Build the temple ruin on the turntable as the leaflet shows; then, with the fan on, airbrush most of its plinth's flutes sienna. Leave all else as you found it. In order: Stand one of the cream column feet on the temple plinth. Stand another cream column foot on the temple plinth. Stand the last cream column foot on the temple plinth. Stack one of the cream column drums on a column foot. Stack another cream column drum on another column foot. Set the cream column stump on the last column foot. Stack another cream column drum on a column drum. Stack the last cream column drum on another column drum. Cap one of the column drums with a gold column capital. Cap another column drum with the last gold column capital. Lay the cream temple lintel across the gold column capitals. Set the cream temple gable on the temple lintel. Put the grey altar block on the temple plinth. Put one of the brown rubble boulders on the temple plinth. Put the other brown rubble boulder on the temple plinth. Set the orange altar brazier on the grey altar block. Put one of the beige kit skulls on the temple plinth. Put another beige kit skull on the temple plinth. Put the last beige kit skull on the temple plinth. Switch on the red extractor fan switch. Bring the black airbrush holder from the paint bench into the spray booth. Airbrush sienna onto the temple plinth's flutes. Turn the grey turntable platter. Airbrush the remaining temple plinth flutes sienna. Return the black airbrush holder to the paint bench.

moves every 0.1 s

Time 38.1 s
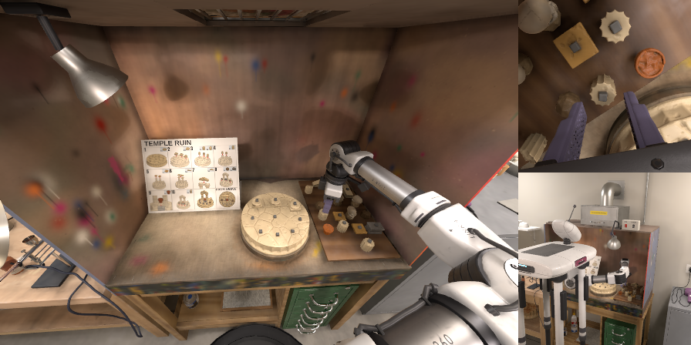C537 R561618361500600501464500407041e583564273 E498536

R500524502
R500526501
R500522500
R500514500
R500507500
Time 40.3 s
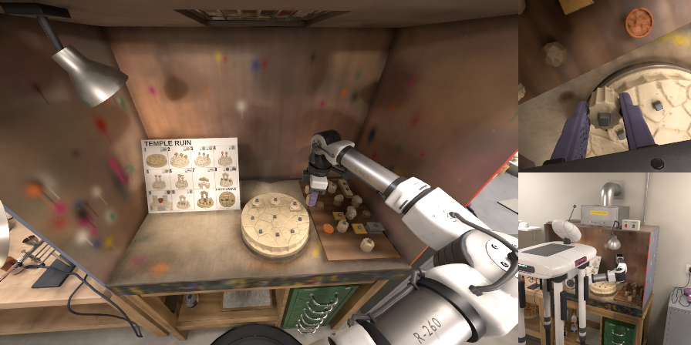C537 R544609363500600500486500401031e580561279 E498536

R455476504500485500500
R453480504500485500500
R452482504500485501500
R451486504500485501500
R451489504500485500500
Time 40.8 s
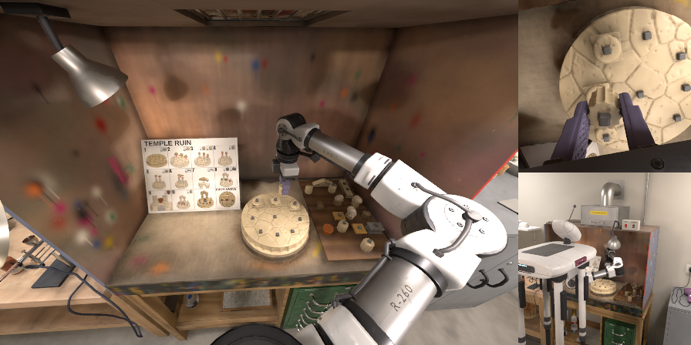C537 R518599365500600500514500401031e573555292 E498536

R451494504499486500500
R454499504499487500500
R465504503500490500500
R478505501501493501500
R489503500
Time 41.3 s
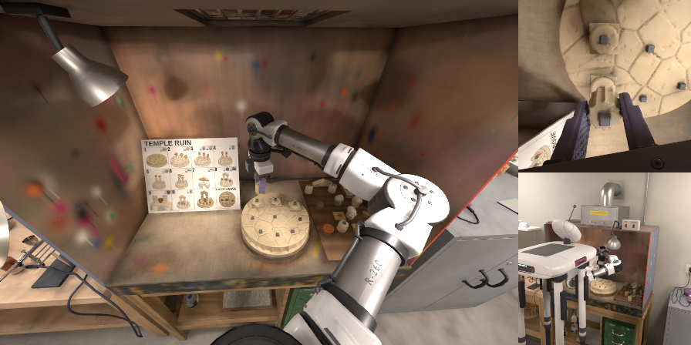C537 R499600366500600500533500406031e563554304 E498536

R497501500500499500500
hold
hold
R497508500
R494516501
